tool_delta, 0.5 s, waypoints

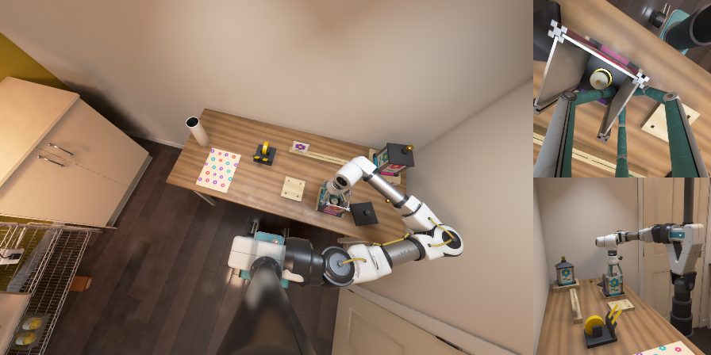R 315 938 250, 1 100 -3, -96 1 28, 28, tips 0 -21 199, 18 10 199, -17 10 199. Base. Camera 1870, -1 93 36, 100 1 0

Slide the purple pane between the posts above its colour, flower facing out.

R492507407500500495501t500500500i500500500m500500500 B500500500
